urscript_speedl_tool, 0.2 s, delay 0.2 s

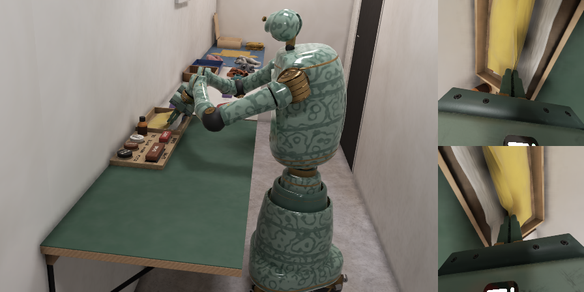R -163 615 2018, -57 82 5, -82 -57 9, 2. L -177 618 1853, -55 83 6, 83 55 -10, 3. Base. Camera 674, 2 36 93, 100 -6 0

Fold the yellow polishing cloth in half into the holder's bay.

speedl(in_tool([0.000, 0.000, 0.000, 0.00, 0.00, 0.00]), a=5) # right
rq_move(252) # right
speedl(in_tool([-0.003, 0.003, 0.003, 0.00, 0.00, 0.00]), a=5) # left
rq_move(242) # left
set_base([0.000, 0.000, 0.00])
